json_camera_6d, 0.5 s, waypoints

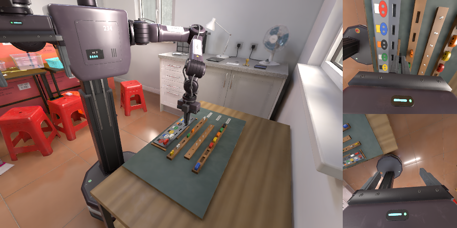R -309 -89 358, -3 86 51, -75 31 -58, 110. L 85 40 837, -3 86 50, 83 30 -46, 6. Base. Camera 536, 3 -86 -50
{"right": {"position": [-0.309, -0.089, 0.358], "rotation": [0.660, 0.400, -0.637, -0.751, 0.311, -0.583], "gripper": 0.110}, "left": {"position": [0.085, 0.040, 0.837], "rotation": [0.551, -0.404, 0.730, 0.834, 0.302, -0.462], "gripper": 0.006}, "base": [0.000, 0.000, 0.000]}

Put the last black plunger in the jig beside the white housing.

{"right": {"position": [-0.309, -0.089, 0.358], "rotation": [0.659, 0.400, -0.637, -0.751, 0.313, -0.581], "gripper": 0.110}, "left": {"position": [0.027, 0.067, 0.803], "rotation": [0.554, -0.403, 0.729, 0.832, 0.304, -0.464], "gripper": 0.006}, "base": [0.000, 0.000, 0.000]}
